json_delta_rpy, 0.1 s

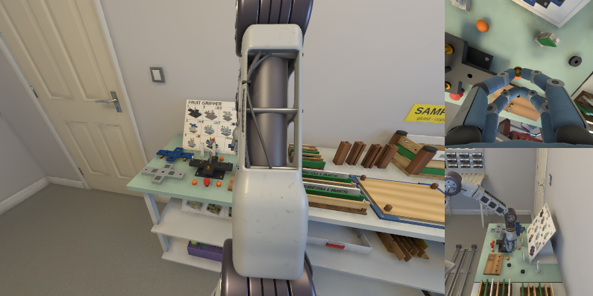R 610 -445 91, -1 -1 -100, -62 -78 1, 5, tips 18 -11 147, 18 10 147, -18 6 146, -18 -6 146. Base. Head -52 31. Camera 295 119 511, 52 -68 -51, -79 -61 0

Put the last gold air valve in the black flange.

{"arm": {"position": {"x": 10.6, "y": 19.9, "z": 10.1}, "rotation": {"roll": 0.1, "pitch": 0.2, "yaw": 0.9}, "grip": 0.00}}
